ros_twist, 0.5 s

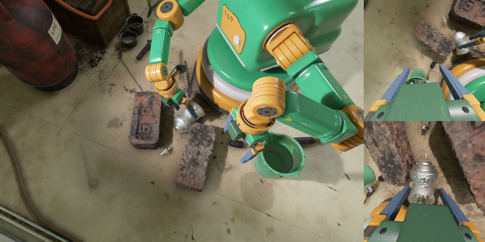R 311 81 65, -32 23 -92, 43 -83 -36, 80. L 269 310 262, 0 0 -100, 0 -100 0, 80. Camera 472 428 799, -16 -39 -91, -92 38 0

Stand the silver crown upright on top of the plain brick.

right_twist: {linear: {x: -0.020, y: 0.013, z: -0.054}, angular: {x: 0.00, y: 0.00, z: 0.00}}
right_gripper: {position: 0.080}
left_twist: {linear: {x: 0.000, y: 0.000, z: 0.000}, angular: {x: 0.00, y: 0.00, z: 0.00}}
left_gripper: {position: 0.080}
